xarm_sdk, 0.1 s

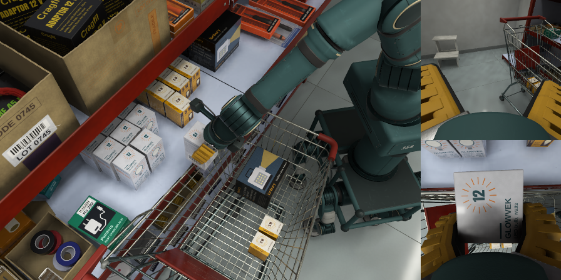R 130 -692 992, -26 -32 -91, -79 61 1, 60. L 407 105 1061, 41 -90 -10, -91 -40 -14, 87. Camera 589 -767 1776, -51 9 -85, 17 98 0
right.set_servo_cartesian([130.5, -691.6, 991.8, 179.6, -24.1, -127.8])
right.set_gripper_position(586)
left.set_servo_cartesian([407.4, 104.7, 1060.7, -126.0, -80.3, -119.7])
left.set_gripper_position(848)

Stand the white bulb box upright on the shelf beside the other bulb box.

right.set_servo_cartesian([85.4, -722.3, 977.2, 179.8, -24.1, -128.5])
right.set_gripper_position(491)
left.set_servo_cartesian([407.6, 104.3, 1060.7, -126.2, -80.3, -119.5])
